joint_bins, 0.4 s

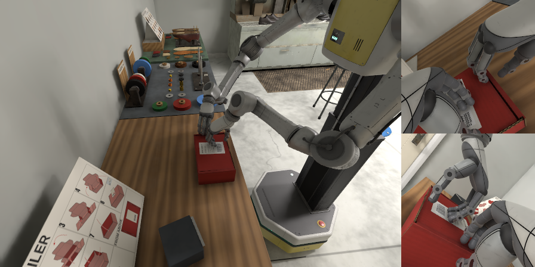R joints 35 38 -72 67 -17 26 55, 614 -81 83, 22 43 -87, 25 84 48, 24, tips 15 31 134, 25 71 136, 7 71 136, -12 71 132. L joints 32 19 -63 96 12 -78 72, 560 0 99, -16 -6 -99, -99 4 16, 40, tips 14 -25 134, 25 -81 136, 7 -80 136, -11 -77 132. Torso joints 924. Base. Camera 718 653 715, -8 -75 -65, -99 13 -2

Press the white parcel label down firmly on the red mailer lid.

128 128 128 128 128 128 128 56 128 128 128 128 128 128 128 128 128 128 128 128 119 131 124 142 119 121 133 90 128 128 128 127 131 127 127 130 128 128 128 128 128 128 128 128
